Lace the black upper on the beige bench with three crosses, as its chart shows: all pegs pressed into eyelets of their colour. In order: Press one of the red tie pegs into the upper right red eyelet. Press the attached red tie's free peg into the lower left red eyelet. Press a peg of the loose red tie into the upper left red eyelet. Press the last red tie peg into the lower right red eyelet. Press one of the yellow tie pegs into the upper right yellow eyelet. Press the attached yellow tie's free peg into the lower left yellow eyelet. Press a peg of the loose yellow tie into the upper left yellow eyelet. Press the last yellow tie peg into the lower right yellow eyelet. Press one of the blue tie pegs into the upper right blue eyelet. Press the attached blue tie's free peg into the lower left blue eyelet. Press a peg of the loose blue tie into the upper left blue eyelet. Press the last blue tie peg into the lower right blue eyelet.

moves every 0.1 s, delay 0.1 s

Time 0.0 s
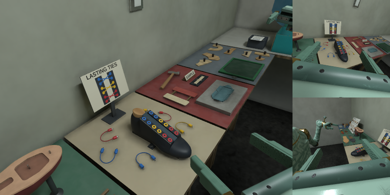C534 R613542410428509431430487571110e680603447 L530561305464517591593502537110e580615236

hold
B501501500
B504503499
R500500500 L500500500 B507506498
R499500500 B511510497
B515513497
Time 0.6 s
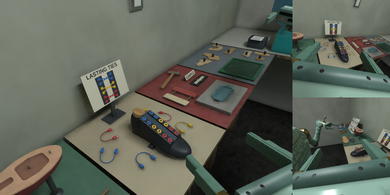C534 R611542410428509431431487571110e678603446 L527561305464517592593502536110e578615236

B519517496
B521519495
B524522494
B526523494
B529525493
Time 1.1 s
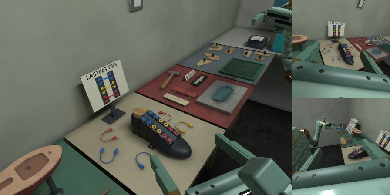C534 R598542409427509432432487572110e667603445 L513561306465517592594502535110e564615236

B530526493
B531528493
B532528493
B532528493
B532528492
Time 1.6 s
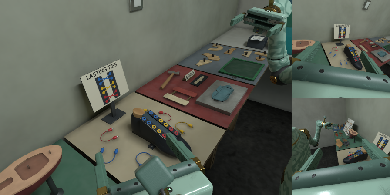C534 R579542409425509434434487574110e650603443 L491561307468517593595502532110e541615237

B532528492
B530526493
B529525494
B526523494
B523521494
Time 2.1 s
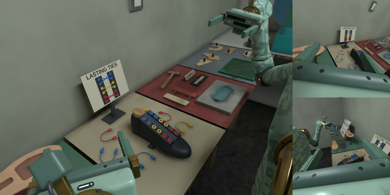C534 R560542409423509436436487575110e632603441 L470561310470517594595502530110e518615238

B521519495
B518516496
B515513497
B511510497
B507506498
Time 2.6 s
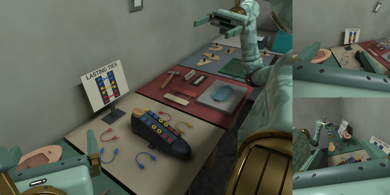C534 R549542409423509437437487576110e620603440 L457561312472517594596502528110e503615239

B503503499
hold
hold
hold
R499505501500501498500 L502503502497501499500
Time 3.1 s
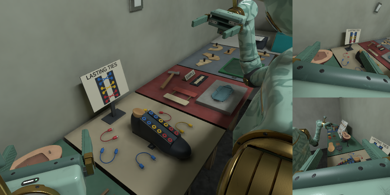C534 R548542409422509438437487577110e618603440 L456561312472517594596502528110e500615239

R498513503501503496500 L504507505492502498500
R496525507502505493500 L507513511484505496500
R495537510503508490500 L511519517478507495500
R492549514504511487500 L517530526474511495500
R491557516504512484500e530507488 L523537534474515495500
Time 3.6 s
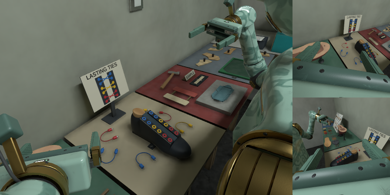C534 R546554413419520445443492582110e625605437 L459568318481542589598502520110e495605233

R491562517504513483500e528504488 L525541539480517497500
R491563518505513482500e526501490 L526541542489518498500
R493554515504512484500 L524534539501516499500
R495544512504510487500 L520526534508513499500
R497530508503507491500 L514517524510509499500
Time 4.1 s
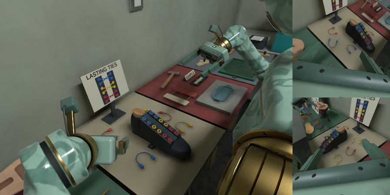C534 R542582420418545463459499591110e638607432 L470587335505562579600500493110e483589232

R498519505502504495500 L509509515508506499500
R499508503501502498500 L504503507
R500502501
hold
hold
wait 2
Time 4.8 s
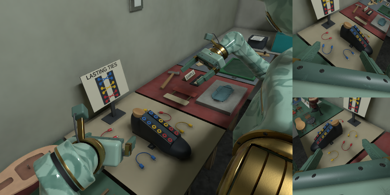C534 R541592423420553471465500594110e641606431 L474592343514553584599500484110e484596235

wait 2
R499501500501501496460
R498504500502502491460
R496508499505503482460e485472526
R495511500507505475462e473463533
R495513501509507470500e460459534
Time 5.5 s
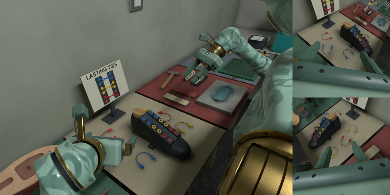C534 R539594423430568476468501595039e638600437 L475591343514553584599500484110e484596235

R495515502509508467500e448461530
R491517502509511467500e439466522
R486519500507514469500e437471513
R479523498505517474500e441475506
R473527497503519482500e451481500
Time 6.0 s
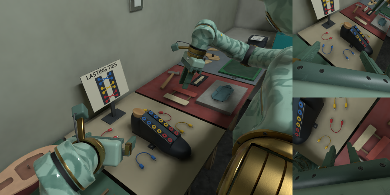C534 R534604424475597496489501599032e611582450 L474592343514553584599500484110e484596235

R470527498502519496500e471494497
R470524498502517510500e491508496
R472524498503513521500e509520496
R474525499503510526500e519525496
R479528500502508521500e517526495
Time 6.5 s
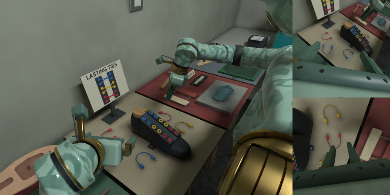C534 R519617423469595508518498598032e599581449 L474591343514553584599500484110e484596235

R486531500501506513500e510520495
R491527499501504506500e504510496
R496519499500503502500e501505497
R499509499
R500504499
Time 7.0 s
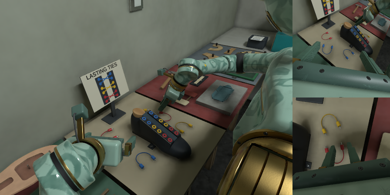C534 R513629424455589514528499596032e603588447 L474591343514553584599500484110e484596235

hold
hold
R501506500500499500494
R501512501
R500514501500499501500
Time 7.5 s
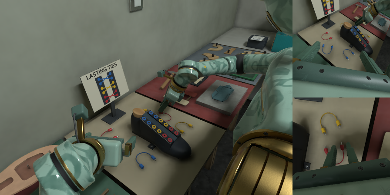C534 R513632424455589513527500596026e603589446 L474592343514553584599500484110e484596235

R499511500
R499507500
R499503500500500500474
hold
hold
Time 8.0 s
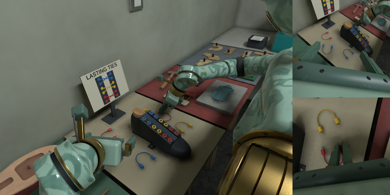C534 R513636424455588513527500596009e604592445 L474591343514553584599500484110e484596235

hold
R500499499
R501493499500499500500
R501484499500497500500
R501471499500493500500
R499463496500489500500
R497463491500480500500
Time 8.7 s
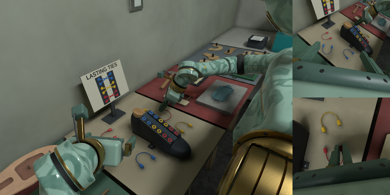C534 R513630424454588511522500598009e604589447 L474592343514553584599500484110e484596235

R495470485500473499500
R493477481500467499500
R492485479500465500500
R493494479500464500500
R494503480500464500500
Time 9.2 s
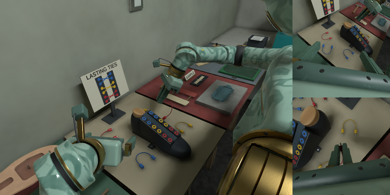C534 R510616416455589488474500597009e600581449 L474592343514553584599500484110e484596235

R495511482500466500500
R497517486500470500500
R499525495500478500500
R501531503500487500500
R502532507500493501500 L501500500
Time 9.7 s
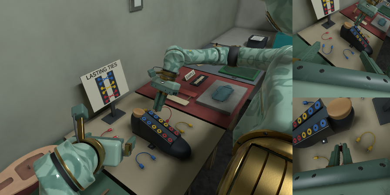C534 R507623409468589466427500569009e594581447 L474592343514553584599500484110e484596235

R503528507500496501500
R502520505
R501512502
R501506501
R500501500500500500519
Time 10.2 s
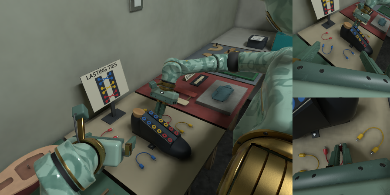C534 R508636411470588464423500563009e595587446 L474592343514553584599500484110e484596235

hold
hold
hold
R501499500
R501497500498500502500
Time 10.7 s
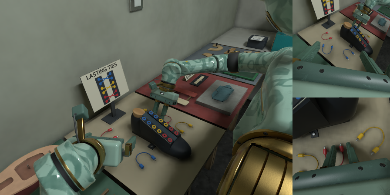C534 R508636411470588464423500563028e595587446 L474592343514553584599500484110e484596235

R501494501495500504500
R503490502489500509500
R504488503484500513500
R505489505481500515500
R504493505481499515500
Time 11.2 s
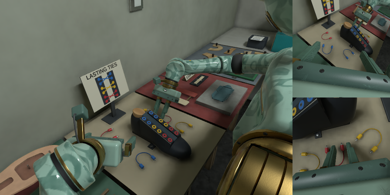C534 R509633412463581455423500563028e603590446 L474592343514553584599500484110e485596235

R503496503485499512500
R502497502490500508500
R501498501
hold
hold
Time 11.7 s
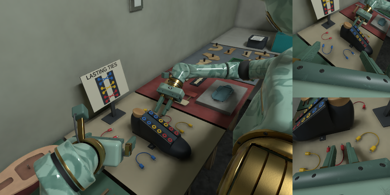C534 R511630414449558437422500563028e611596444 L474592343514553584599500484110e484596235

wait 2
R499503499499500501495
R498507498
R498511497
R497512496
R497510497
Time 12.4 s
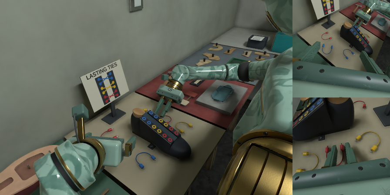C534 R510633413448557436422500563023e610598443 L474592343514553584599500484110e484596235

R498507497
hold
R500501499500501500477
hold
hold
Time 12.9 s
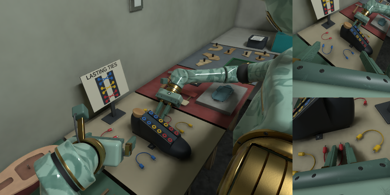C534 R509636412448557436423500563023e609599442 L475592343514553584599500484110e484596235

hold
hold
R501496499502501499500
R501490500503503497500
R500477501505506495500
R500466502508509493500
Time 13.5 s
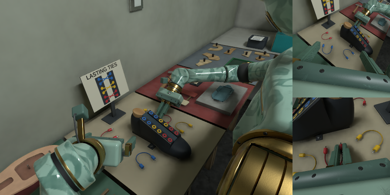C534 R509635412447559439424500565009e610598443 L474592343514553584599500484110e484596235

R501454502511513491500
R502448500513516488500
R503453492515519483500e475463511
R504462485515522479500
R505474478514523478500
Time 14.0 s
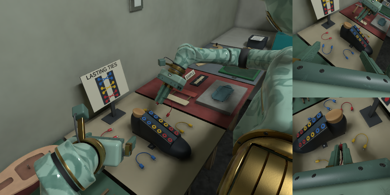C534 R509613412449579465442498581009e605582449 L475592343514553584599500484110e484596235

R507482473514524477500
R509487470513524477500
R510488467512524476500
R510491464510523475500
R511493460508523475500
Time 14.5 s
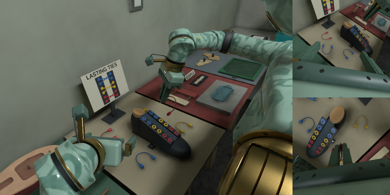C534 R512603400475597500475494597009e577561444 L474592343514553584599500484110e484596235

R511495458505522475500
R511497457503521476500
R509498462502518480500
R506501471501513485500
R502509484500508491500
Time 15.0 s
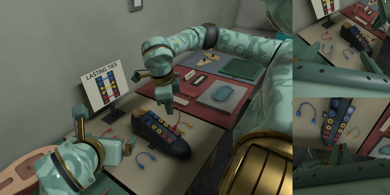C534 R517600378524596512512485598009e553552424 L474592343514553584599500484110e484596235

R499517495500504495500
R496518501
R496514502
R498508502
hold
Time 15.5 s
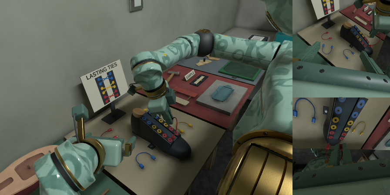C534 R517607374534593510518483597009e549556419 L474592343514553584599500484110e484596235

R500500500
hold
hold
hold
R499502502
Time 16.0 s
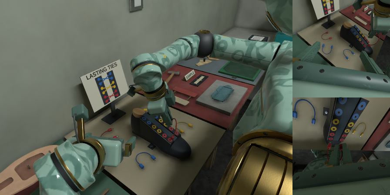C534 R516608374534594510518483597009e549556420 L474592343514553584599500484110e484596235

R497504503
R497506504
R498507503
R500508503
R502507503e502510503
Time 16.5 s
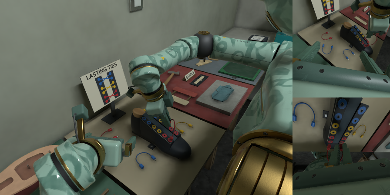C534 R515610376534594510518483597009e549558420 L474592343514553584599500484110e484596235

R507506505e505510507
R512505505499501500500e508508511
R510505505
R506505503
R503503502
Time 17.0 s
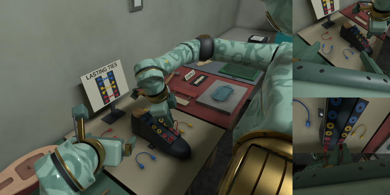C534 R518614378534594509519484597009e552562423 L475592343514553584599500484110e484596235

hold
hold
hold
R500500500500500499500
hold
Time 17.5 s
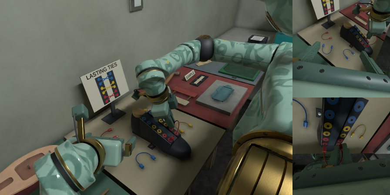C534 R519615379534594509519484597009e552562424 L474592343514553584599500484110e484596235

R500502500500500499500
R500504500
R500505501
R499505501
R499506501
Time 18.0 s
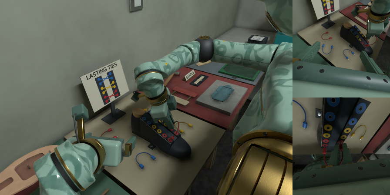C534 R519616379535593509518484597009e552563423 L474592343514553584599500484110e484596235

R498508502
R497510503
R497513503
R497513503
R498511503
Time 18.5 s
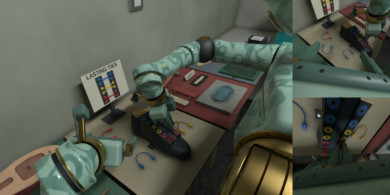C534 R519617379537593508519484597009e551563423 L475591342514553584599500484110e485596235

R499507502
R500503501
R500502500
hold
hold
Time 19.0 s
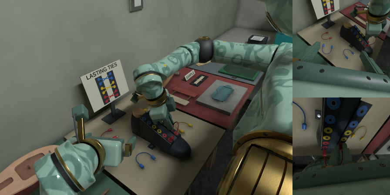C534 R519618379536593508518484597009e552563423 L474592343514553584599500484110e484597235

hold
R499503501
R499505501
R498508502
R498511502
R497514503
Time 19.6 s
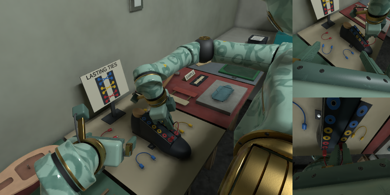C534 R519618379536593508519484597009e551563423 L475591342514553584599500484110e484596235

R497517504
hold
R497514503
R498510502
R499507502
R500503501
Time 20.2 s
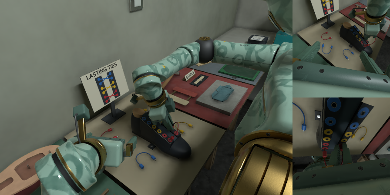C534 R518618379537593509518484597009e551563423 L475592342514553584599500484110e485596235

R500499500
hold
R500498500
hold
hold
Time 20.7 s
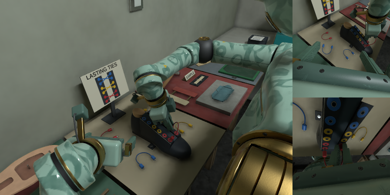C534 R518618379536593509518484597009e552564423 L474592343514553584599500484110e484596235

R500499500
R500500500501500500510
hold
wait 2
R500499500
R497495500
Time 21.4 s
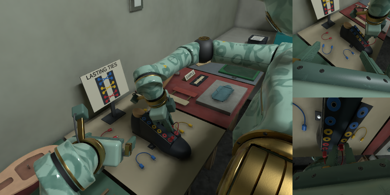C534 R518618379535593509518483597019e552563423 L474592343514553584599500484110e484596235

R493491499500500501504
R490489495501500502500
R489489490502500503500
R491493482503500504500
R494499476504499504500
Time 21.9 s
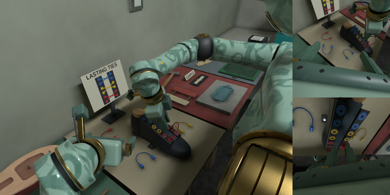C534 R514614377532594511519482597023e549560420 L474592343514553584599500484110e484596235

R498504475504499504500e489508483
R501506478503500504500e492510487
R507508486
R511508495
R512508499
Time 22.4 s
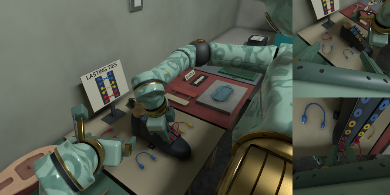C534 R514616366527595516520478596023e545562413 L474592343514553584599500484110e484597235

R509505500
R506503501
hold
R502501500
hold
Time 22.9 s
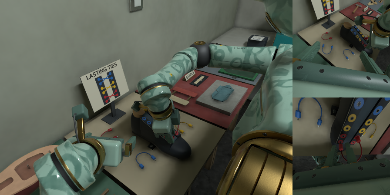C534 R517618367527595516520479596023e546565415 L474592343514553584599500484110e484597235

R501500500500500500477
R500499500
hold
hold
R501498499500500499500
R501496499498500498500
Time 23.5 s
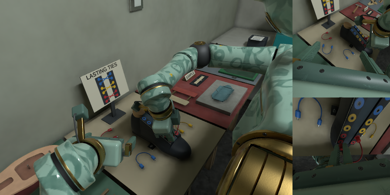C534 R517619367527595516520479596010e546565415 L474592343514553584599500484110e484597235

R501495500496500496500
R500497502495500494500
R499498502495500494500
hold
hold
